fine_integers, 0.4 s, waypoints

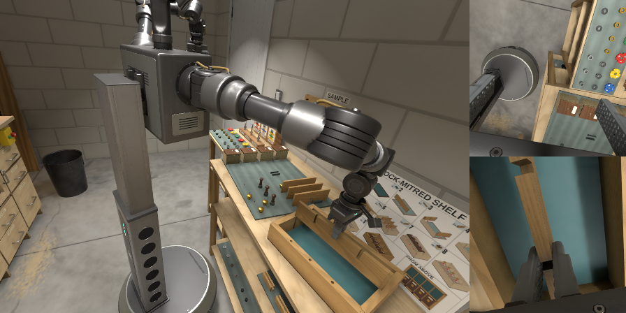R 323 -643 998, 0 0 -100, -99 13 0, 12. L 423 402 1372, 0 0 -100, 94 -33 0, 110. Base. Camera -287 -786 1519, 59 66 -47, 77 -64 8
32327,-64283,99802,-20695,23563,1,1160,42260,40216,137206,-25617,-18154,40,11000,0,0,0

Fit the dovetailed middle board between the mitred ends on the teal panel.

32344,-64223,99071,-20701,23560,-6,0,42249,40255,137199,-25621,-18156,42,11000,1,-1,1
